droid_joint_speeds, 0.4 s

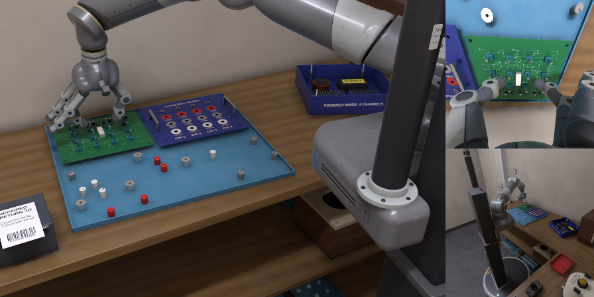R joints -39 67 8 49 -32 69 -65, 636 517 885, 12 4 -99, -7 100 3, 62, tips 0 -44 176, 30 122 159, 0 41 178, -30 118 163. Torso joints 787. Base. Camera -567 600 1549, 79 -28 -55, -33 -94 0

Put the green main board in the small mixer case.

[0.02, 0.10, 0.02, -0.04, 0.02, -0.09, 0.01, 0.62, 0.000, 0.004, -0.002, 0.000, 0.000, 0.000, 0.000, -0.011, 0.000, 0.000, 0.005, -0.004, 0.000, 0.000, 0.000, 0.000]
